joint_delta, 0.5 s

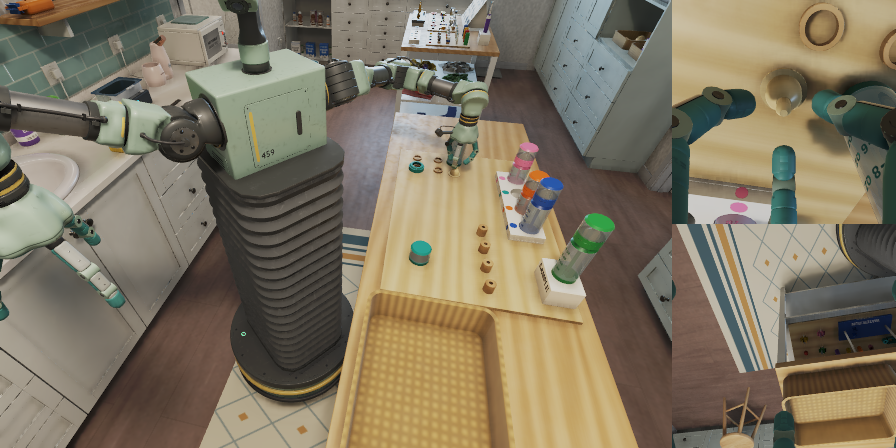R joints 5 117 11 107 -99 119 70, 321 -468 393, 0 0 -100, 0 100 0, 142, tips 0 -82 147, 71 41 147, -71 41 147. L joints 120 116 -121 99 -137 107 126, 191 648 74, 0 0 -100, -99 12 0, 44, tips 0 30 146, 26 -15 147, -26 -15 147. Torso joints 433. Base. Camera 787 -364 780, -58 45 -68, 61 79 0

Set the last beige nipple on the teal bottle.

L520502456487505463514491t500496501i496503500m504503500 B500500500
